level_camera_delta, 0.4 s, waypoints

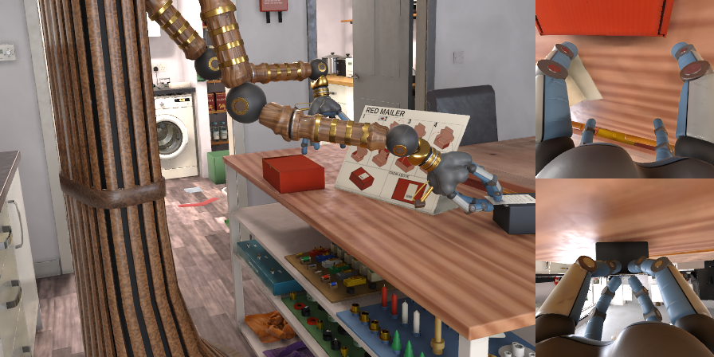R 550 434 1420, 81 59 4, 40 -60 69, 26, tips 0 -22 178, 22 0 178, 0 23 177, -23 0 177. L 212 401 2083, 12 96 -27, -85 24 48, 195, tips 0 110 179, 110 0 179, 0 -110 179, -110 0 179. Base. Camera 512, -1 24 97, 100 5 0

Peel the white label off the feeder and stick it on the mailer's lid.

R503497499500500509489t500507501i493500502m500495501r499500502 L500501500500500500500t500500500i499500501m500500500r500500500 B500500500
